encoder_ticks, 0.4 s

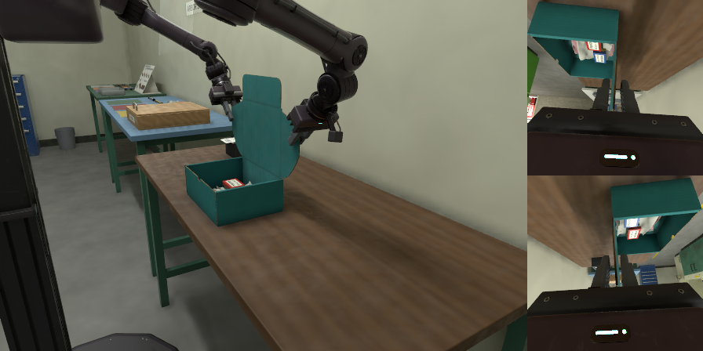R joints 60 45 -76 61 -64 30 13, 550 -203 229, 0 71 -71, -100 1 1, 16. L joints 76 45 -107 68 -39 42 32, 554 186 230, -1 -71 -70, 100 -1 0, 16. Torso joints 945. Base. Camera 32 -950 446, 46 82 -33, 87 -49 0
2732,2560,1186,2742,1325,2386,2197,16,2915,2564,825,2817,1608,2521,2411,16,945,0,0,2048

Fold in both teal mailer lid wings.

2732,2560,1186,2742,1325,2386,2199,13,2916,2563,824,2814,1607,2524,2410,13,945,0,0,2048
